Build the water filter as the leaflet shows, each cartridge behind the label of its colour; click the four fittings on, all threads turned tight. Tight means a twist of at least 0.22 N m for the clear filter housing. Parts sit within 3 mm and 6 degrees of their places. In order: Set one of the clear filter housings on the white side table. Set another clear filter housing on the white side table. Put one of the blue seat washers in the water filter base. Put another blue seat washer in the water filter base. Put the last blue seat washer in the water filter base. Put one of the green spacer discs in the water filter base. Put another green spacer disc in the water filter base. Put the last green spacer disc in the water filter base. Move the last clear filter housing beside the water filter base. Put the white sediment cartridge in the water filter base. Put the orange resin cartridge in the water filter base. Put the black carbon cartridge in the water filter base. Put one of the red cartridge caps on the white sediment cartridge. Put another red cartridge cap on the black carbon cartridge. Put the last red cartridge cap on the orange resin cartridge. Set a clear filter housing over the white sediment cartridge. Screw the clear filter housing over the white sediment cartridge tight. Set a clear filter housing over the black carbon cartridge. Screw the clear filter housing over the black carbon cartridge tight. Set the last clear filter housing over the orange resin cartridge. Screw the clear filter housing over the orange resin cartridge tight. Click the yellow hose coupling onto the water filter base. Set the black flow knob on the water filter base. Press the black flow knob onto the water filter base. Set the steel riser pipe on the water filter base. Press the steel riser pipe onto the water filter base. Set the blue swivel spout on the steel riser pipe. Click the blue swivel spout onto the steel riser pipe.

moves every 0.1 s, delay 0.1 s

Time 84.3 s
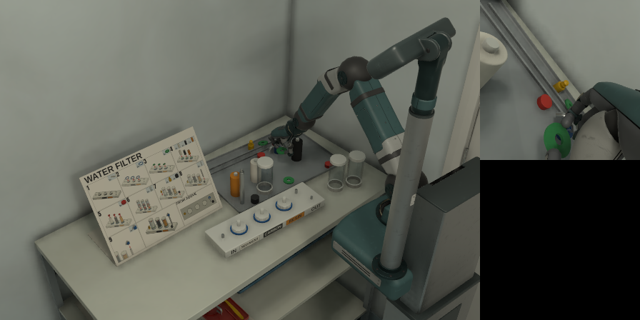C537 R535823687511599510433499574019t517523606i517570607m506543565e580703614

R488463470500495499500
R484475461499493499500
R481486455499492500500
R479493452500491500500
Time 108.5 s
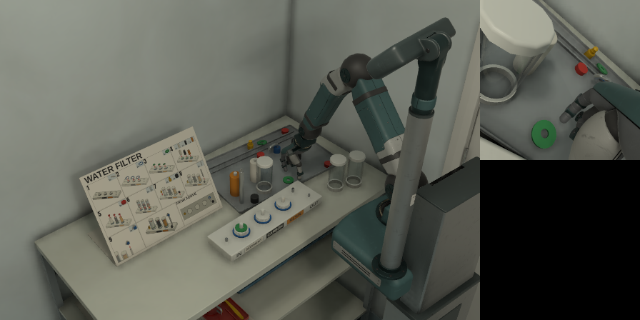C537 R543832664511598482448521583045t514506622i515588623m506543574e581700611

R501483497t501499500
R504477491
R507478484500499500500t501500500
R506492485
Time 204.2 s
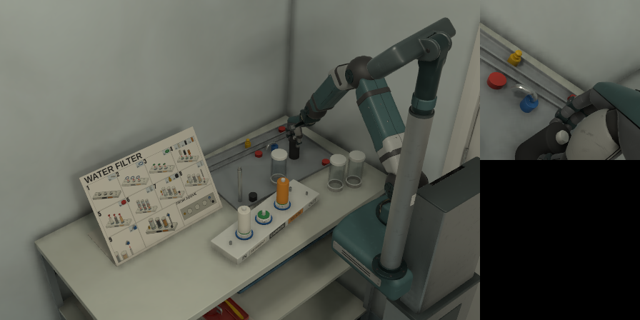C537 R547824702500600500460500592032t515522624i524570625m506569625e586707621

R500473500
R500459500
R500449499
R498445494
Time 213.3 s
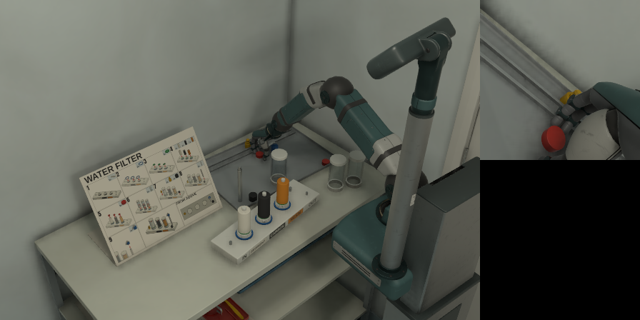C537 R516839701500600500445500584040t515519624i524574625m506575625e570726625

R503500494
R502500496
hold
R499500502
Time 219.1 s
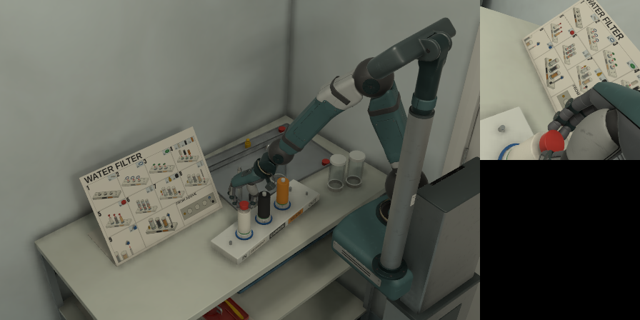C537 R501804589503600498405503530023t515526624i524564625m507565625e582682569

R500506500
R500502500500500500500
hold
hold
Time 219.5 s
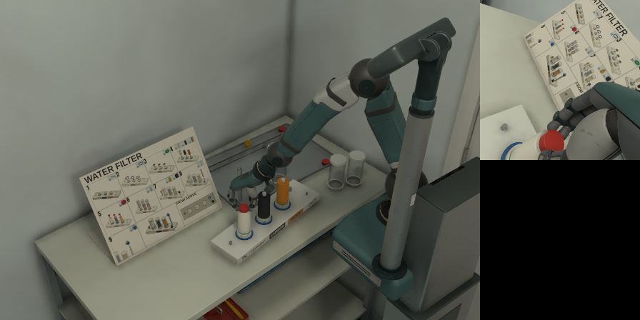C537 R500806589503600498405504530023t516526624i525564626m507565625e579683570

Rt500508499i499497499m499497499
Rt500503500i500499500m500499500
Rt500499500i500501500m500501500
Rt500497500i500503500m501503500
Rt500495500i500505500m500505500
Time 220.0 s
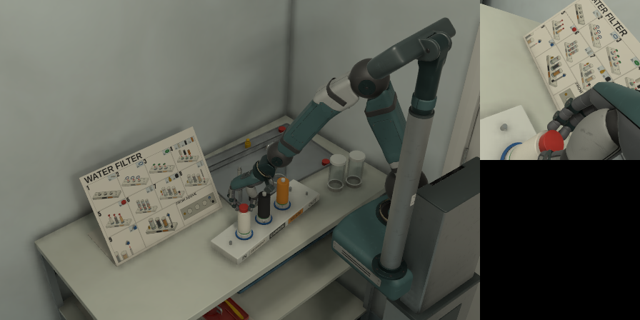C537 R500806589503600498405503530025t516525625i525565626m507565625e580683570

Rt500492500i500510500m500509500
Rt500496500i500508500m500507500
Rm500504500
Ri499501500
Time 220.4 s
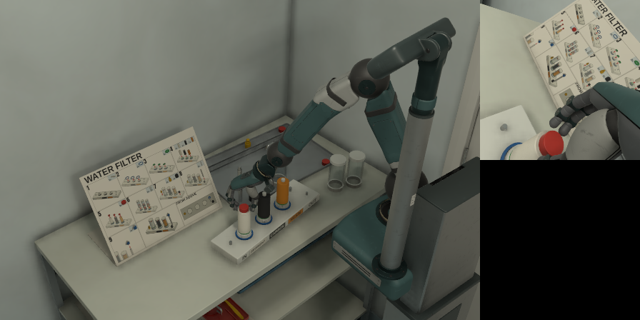C537 R500805589503600498405503530039t516519625i525573626m507573625e580683570

hold
Rt499500500
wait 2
R501489501
R503477504500501500500
R510470513500504500500
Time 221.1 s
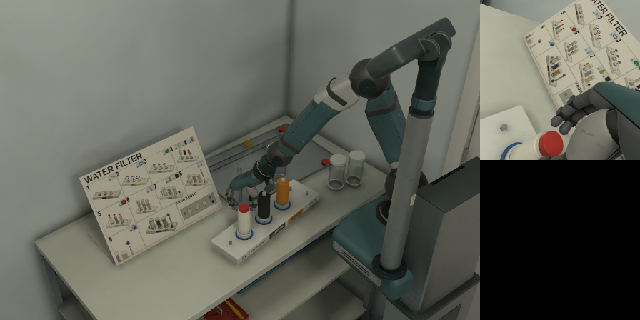C537 R500804589503600498405503531040t515519625i524575626m507574625e581682569

R518470524500507500500
R525482534500510500500
R530496540500512500500
R532506543501513500500
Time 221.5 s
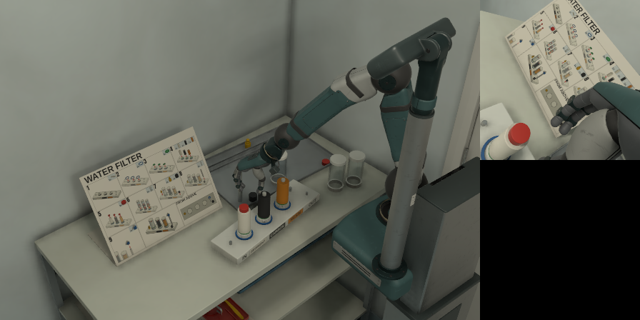C537 R507793598502600497408503539040t515519625i524575626m507574625e592678568

R532510544501513500500
R533511544501513500500
R533511544501513500500
R533511545501514500500
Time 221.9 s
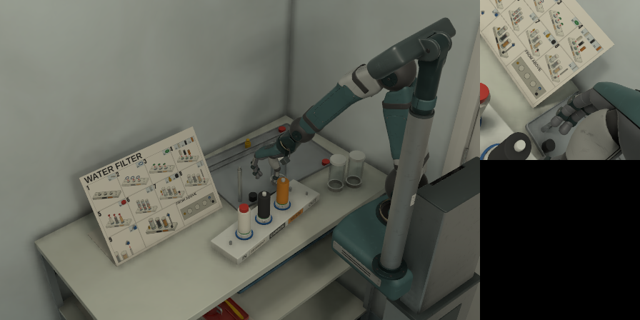C537 R520796615501600497417502556040t515519625i524575626m507574625e595678571

R534511545500514500500
R534511545501514500500
R534511545501513500500
R534511545501513499500
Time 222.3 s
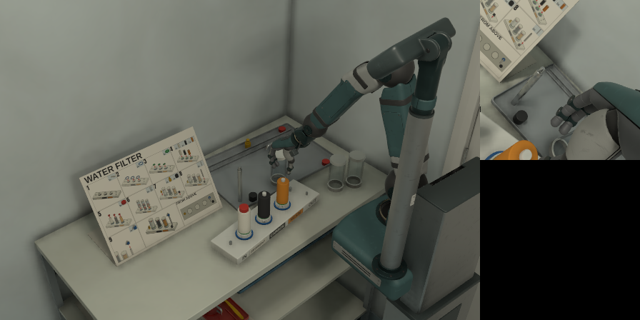C537 R533800633500600498430502572040t515519625i524575626m507574625e595679577

R534511545501513499500
R534511545501513500500
R534511544501512500500
R534511544501512500500
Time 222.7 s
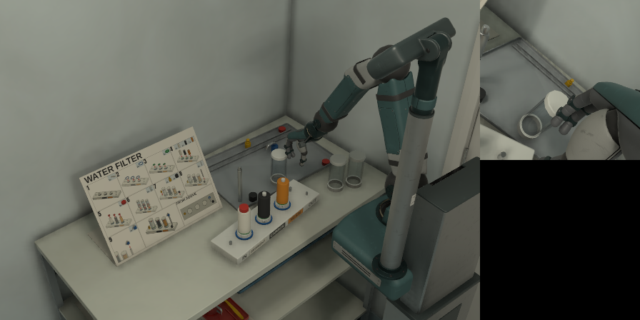C537 R546805651500600498445502584040t515519625i524575626m507574625e595681586

R535511544501512500500
R535511544501511500500
R534511544501510499500
R533513543501510499500
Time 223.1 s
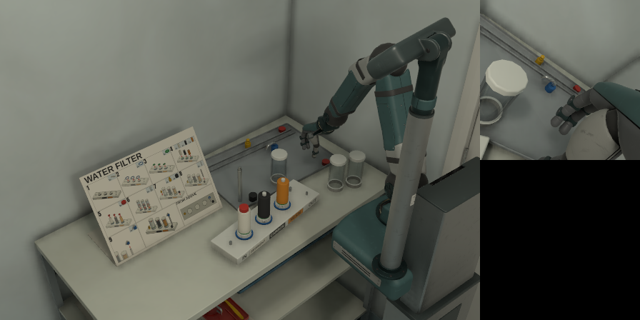C537 R560809668499600499460501592040t515519625i524575626m507574625e596685596

R533516542501509500500
R530523538501508500500
R525530532501506500500
R516532520501504500500
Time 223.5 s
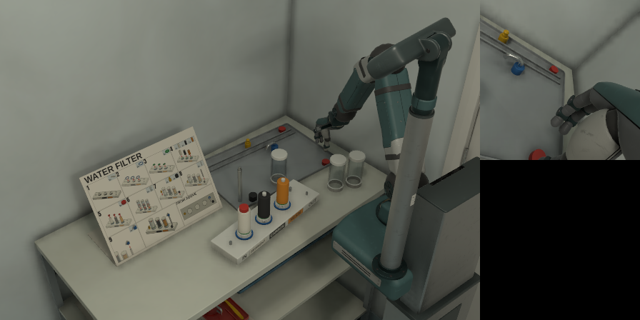C537 R572816685500600499473501596040t515519625i524575626m507574625e598692609

R509527509
R504516503
R502506501
hold
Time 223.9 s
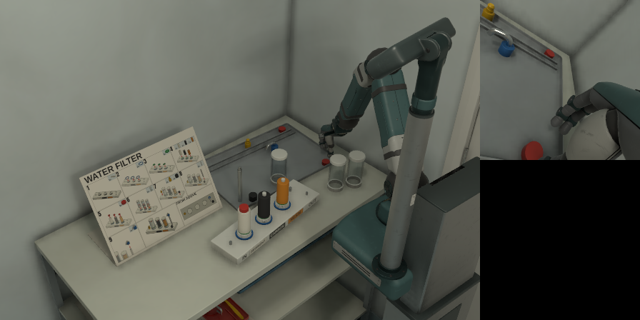C537 R577827691500600500477500597040t515519625i524575626m507574625e598700618

hold
R500507499
R500514499
R500517500
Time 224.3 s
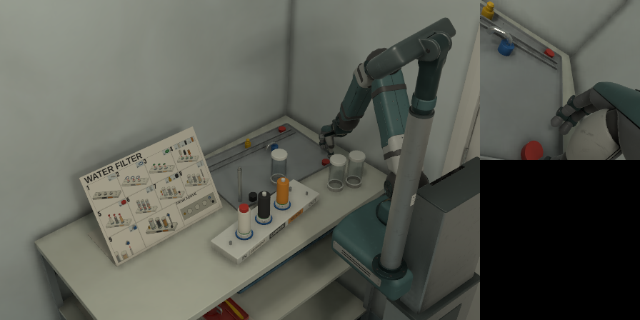C537 R577828691500600500477500597040t515519625i524575626m507574625e598700619

R500516501
R501515500
R500513500
R499509503500500500500
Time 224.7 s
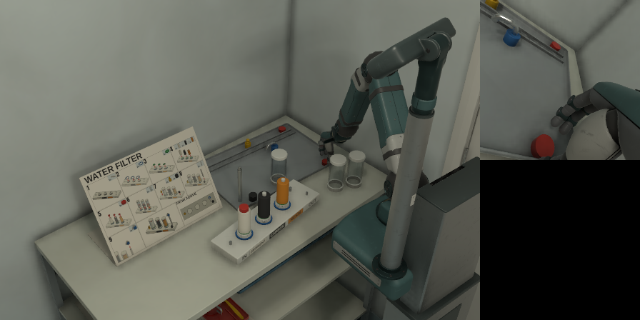C537 R577835691500600500477500597040t515519625i524575626m507574625e597705623

R499503505
R499500506
R499500506
R498502507
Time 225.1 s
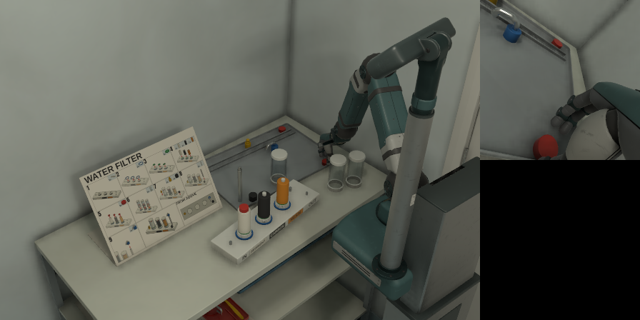C537 R577837693500600500477500597040t515519625i524575626m507574625e597707624

R498503507
R499505505
R499507505t501504500
R499507505t501506499
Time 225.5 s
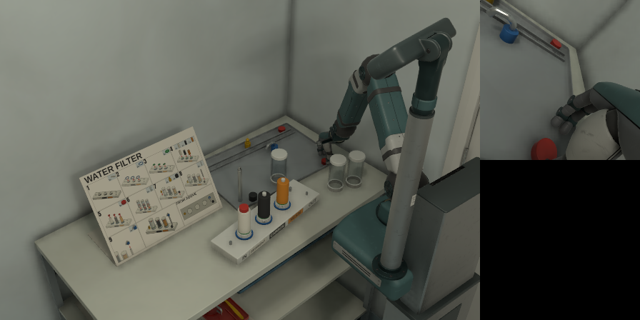C537 R576837695500600500476500597044t514515625i524575626m507574625e597708625

R498506507t501508499
R498506507t502510499
Rt502512499
R501506498t502512500
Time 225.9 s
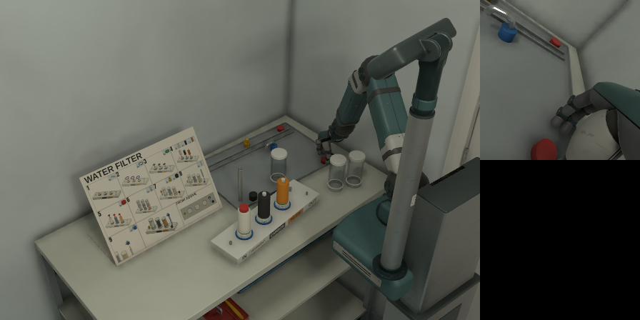C537 R575838697500600499476501597046t514513624i524575626m507574625e597709626

R501506496t502513500
R501506497t502512499
R500506499t502511499
hold
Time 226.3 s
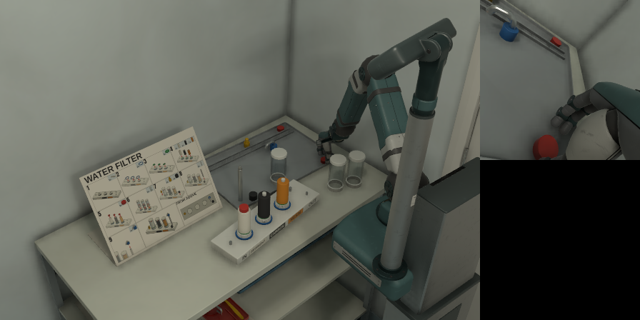C537 R576837696500600499476501597040t515519624i524575626m507574625e597709626

hold
R500502501
R500499500t503508499
R500499501
R500499501t502503500
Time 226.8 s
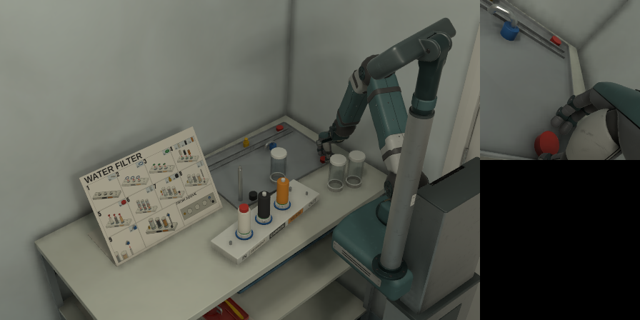C537 R576837696500600499476501597035t515524624i524575626m507574625e597708625

R499499504t501501500
R498500506t501499501
R497501507t500498500
R497501507t500498500
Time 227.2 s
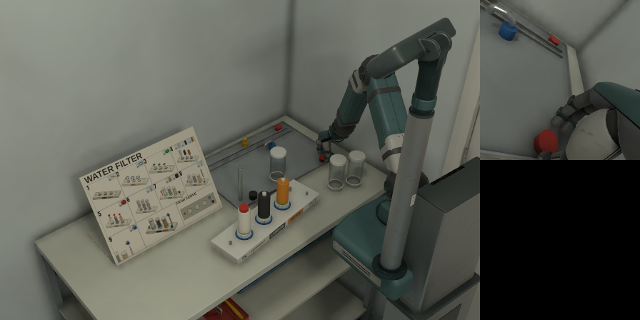C537 R575837697500600500476500597035t516524624i524575626m507574625e597709626

R498503506
R498504505t501500500
R499505504
R499507504t501503500
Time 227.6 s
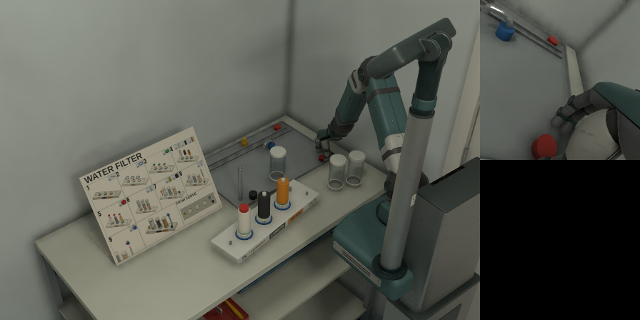C537 R574837699500600500476500597041t515518625i524575626m507574625e596710627

R499507504t501505500
hold
R501506499t502509499
R502506496t502510499
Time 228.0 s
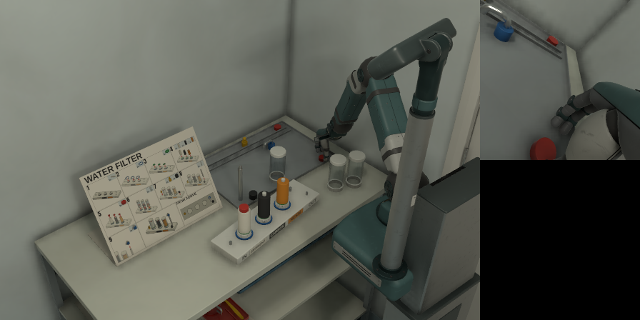C537 R574837700500600499476501597045t515514625i524575626m507574625e596711627

R501506496t502510499
Rt501509499
R500506500
Rt502507500
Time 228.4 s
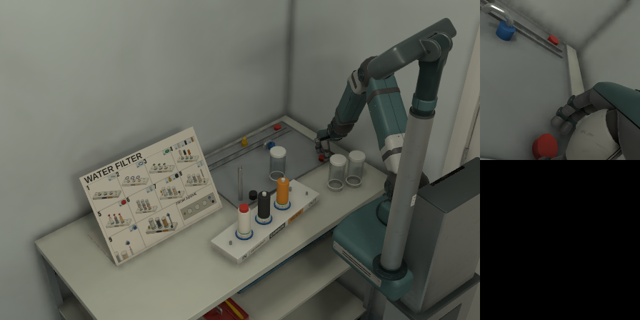C537 R575837699500600499476501597040t515519624i524575626m507574625e596710627

Rt502507500
R501505499
R502505497
R503505495
R503505493
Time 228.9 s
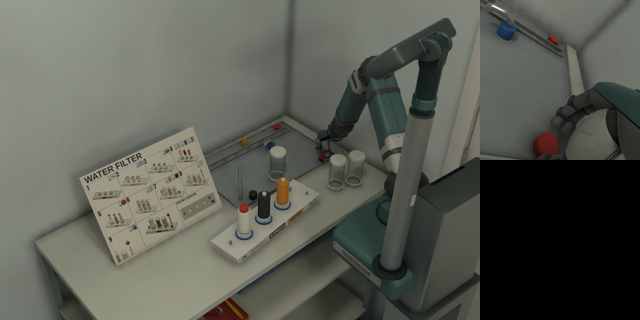C537 R575837698500600499476501597037t516522624i524575626m507574625e596710627

R503505493t501502500
R504505493t500498501
R504505494t500495501
R503504494t499491502
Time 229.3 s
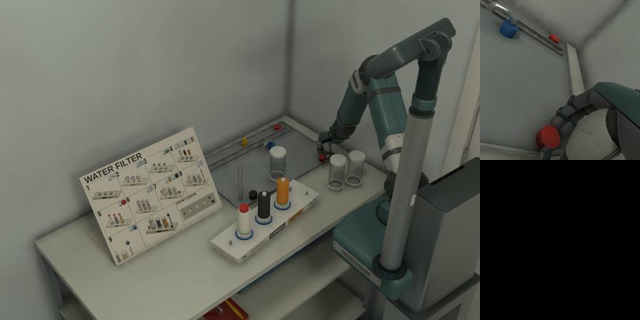C537 R576838696500600500477500597030t517529623i524575626m507574625e597709626

R501499497t499493501
R501493498
R501487498i500499499
R501482498
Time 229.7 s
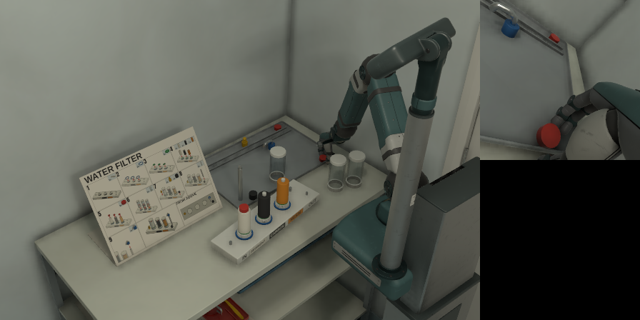C537 R577837694500600500477500597039t516520625i524575626m507574625e597708625

R502481497
R502483496
R502488497
R501492498
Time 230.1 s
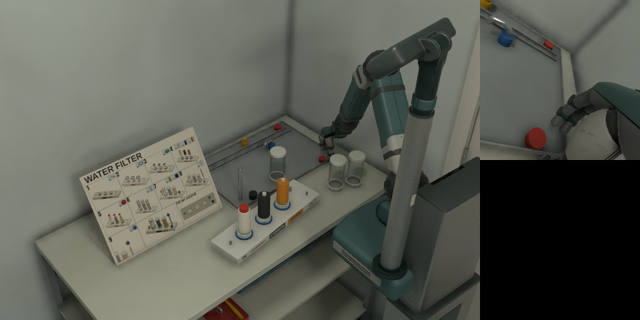C537 R577829693500600500477500597039t516520625i524574625m507574625e598703621

hold
R500499499
hold
hold
R505506504495502499500
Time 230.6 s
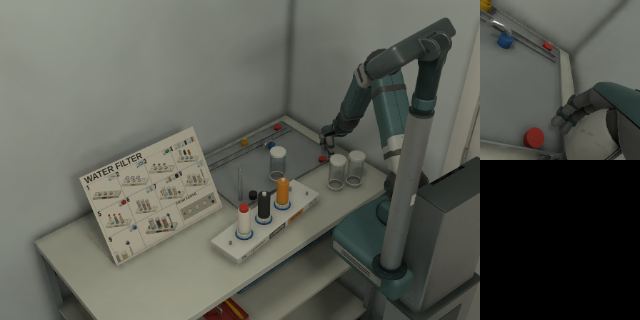C537 R578828692500600500477500597039t516520625i524574625m507574625e599701619

R510512507490503498500
R511516507488503498500
R510516506490502498500
R506516503494501498500
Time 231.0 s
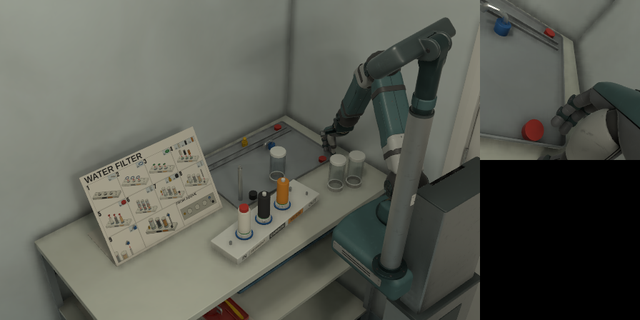C537 R581832694502599489480512597039t516520625i524574625m507574625e599705623

R503514501
R502509499
R502503497
R503500494500501500500
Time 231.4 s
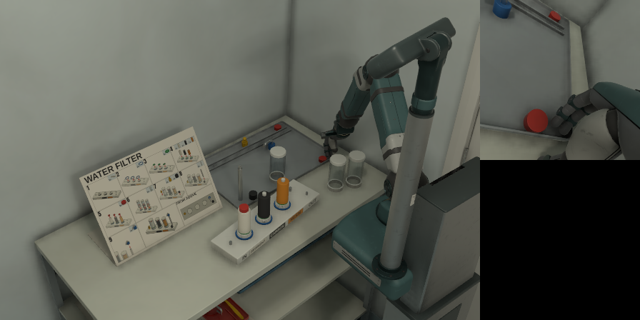C537 R582838695503598483481517597039t516520625i524574625m507574625e600709626

R504500492
R505500491
R505500490m499498500
R504500491
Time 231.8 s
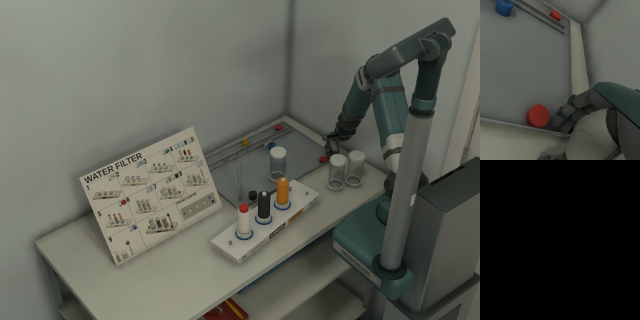C537 R584838692503599483482517597040t516520625i524574625m507576626e600707625

R503501493500501500500
R502500497m500497499
R501499499m500497499
R500493500
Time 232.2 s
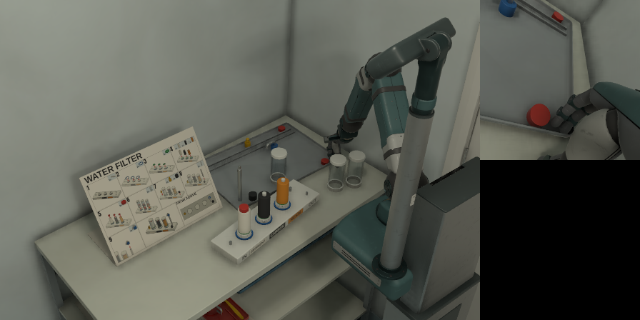C537 R585838689503599483482517597040t516520625i524574625m506575626e601706624

R497486501500499500500
R492484497500498500500
R487487492500497500500m500501500
R485493490500496500500
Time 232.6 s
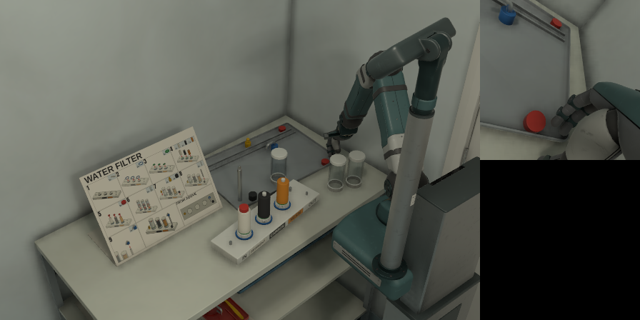C537 R584833689503599483481517597039t516520625i524574625m506573625e601703622

R486498490500496500500
R491500493
hold
hold
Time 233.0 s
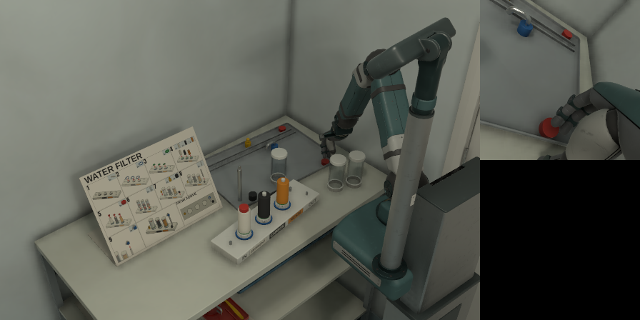C537 R578831685504599484476517596039t516520625i524574625m506574625e598701619

hold
R499505500
R499509500499500500500
R499510500
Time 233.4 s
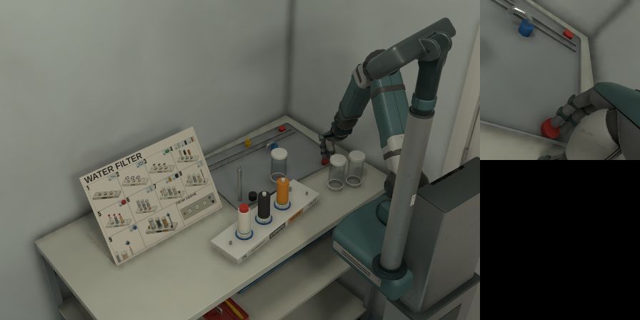C537 R578833685504599483477517596039t516520625i524574625m506574625e598702620

R499508500
R500504500
R500502500i500501501
R498502502
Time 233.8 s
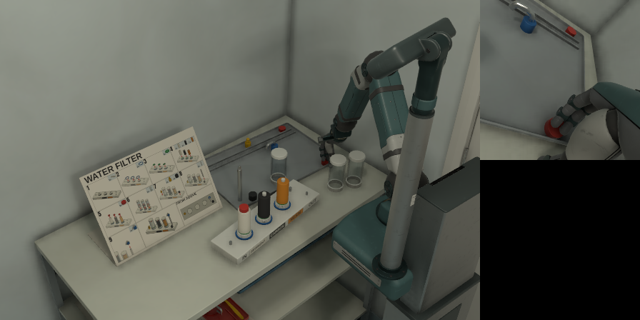C537 R578835685504598483477517596039t516520625i524573625m506574625e597704621

R496502505
R495502506500499500500i501503501
R495502507
R495502507i501504501
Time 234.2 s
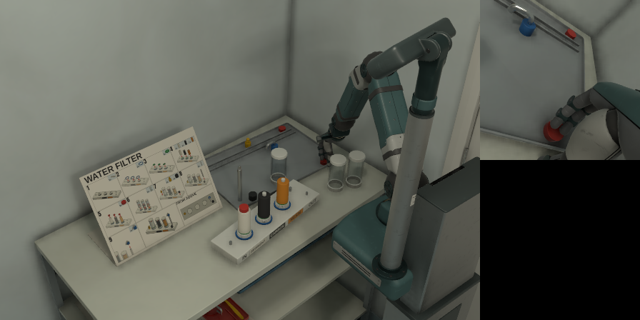C537 R576835687504599484476517596038t516520625i523572625m506574625e597704622

R495502507499499500500i501505500
R495502506
R495502506500499500500
R497498506503499501500i500504501
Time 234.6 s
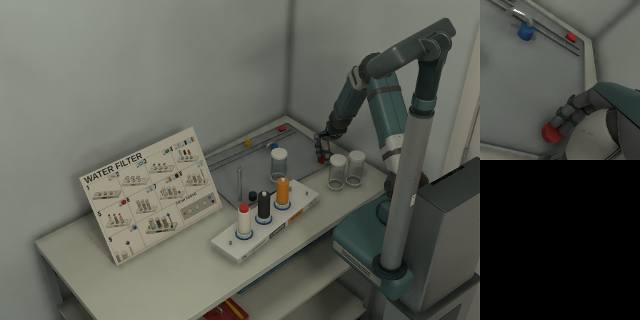C537 R574835690504599483475517595039t516520625i524574625m506574625e596706623

R498494507506500501500i500504501
R498496511510500503500i500501500
R497500513513500503500i500497500
R498502509509500502500
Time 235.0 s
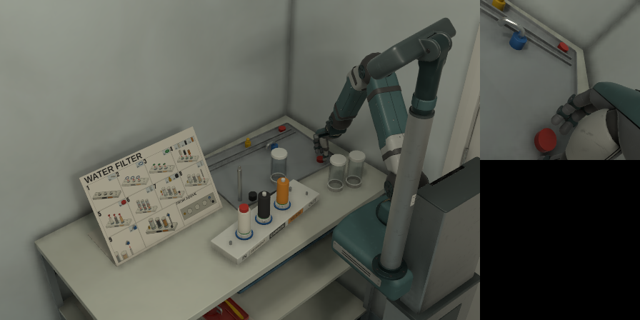C537 R573833694501600495474506597041t516520625i524577626m506574625e596706623

hold
hold
hold
R500505499
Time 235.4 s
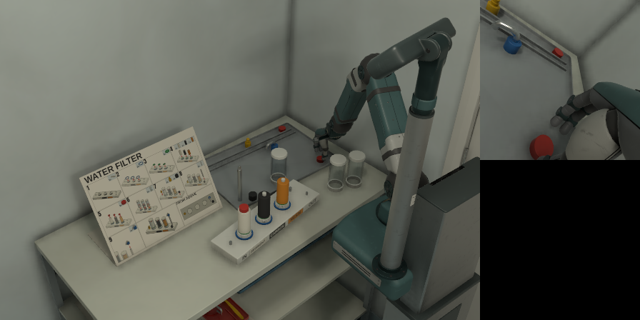C537 R572834696500600500474500597039t516520625i524574626m506574625e596707624

R500509498
R500512498
R500511499
R500507500
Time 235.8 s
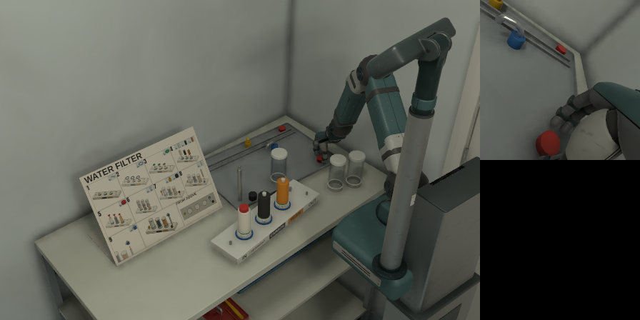C537 R572838695500600500474500597039t516520625i524574626m506574625e595709625

R500502500
hold
Rt499506500i500493500m500496501
hold
Rt500506499i500493499m500496500
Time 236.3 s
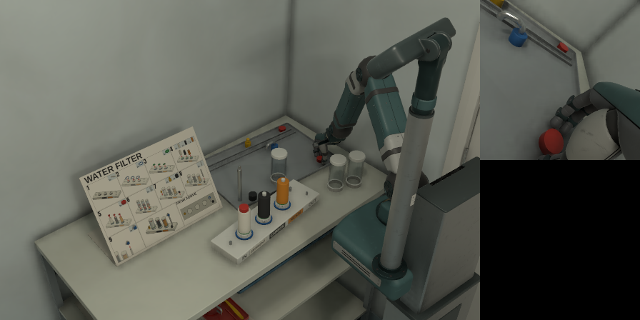C537 R572839695500600500474500597035t515522625i524571626m506573625e595710626

Rt500506500i500493500m500494500
Rt500505500i500494500m500494500
Rt500499500i499500500m500495500
Rt500502499i499498499m500499499
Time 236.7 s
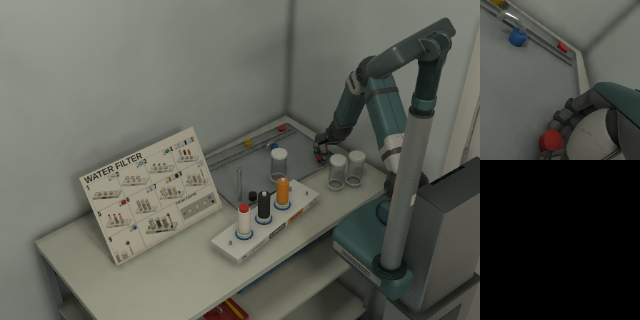C537 R572839695500600500474500597025t515526625i525565626m506567626e595710626

Rt501507498i499495499m500498499
Rt501512498i499493499m500497499
Rt501510498
hold
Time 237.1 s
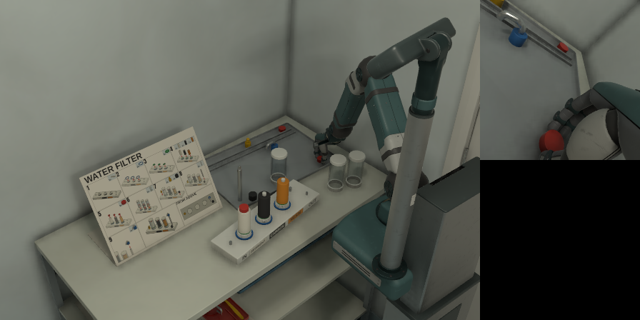C537 R572839695500600500474500597023t515527625i524565626m506566625e595710626

Rt501509498
hold
Rt501510498m500496498
hold
R499498499i499493498
R498489498500500500500
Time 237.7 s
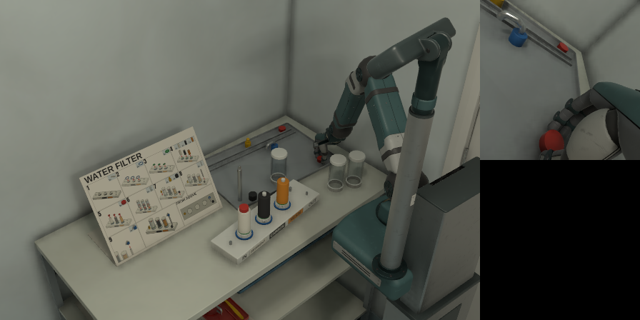C537 R572839695500600500474500597023t515527625i524565626m506566625e595710626

R496478494500499500500t501511497
R491469484500497500500
R484466473500495500500
R478469465500493500500t501512497m500496499
